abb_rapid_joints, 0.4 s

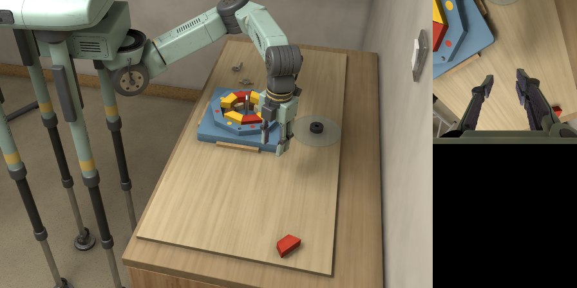R joints -28 112 80 99 66 96 -127, 662 -208 976, -1 1 -100, 80 -60 -1, 45. Torso joints 614. Base. Camera 616 -1156 1771, -8 76 -65, 99 11 0
MoveAbsJ [-28.0,112.2,80.4,99.1,66.2,95.8,-127.3], vmax, fine, tool0;
g_MoveTo 44.7;
Set_torso [614.3];
Set_base [0.0,0.0,0.0];

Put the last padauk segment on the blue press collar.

MoveAbsJ [-7.4,111.0,87.8,82.0,69.2,94.9,-125.0], vmax, fine, tool0;
Set_base [-0.2,0.0,0.0];
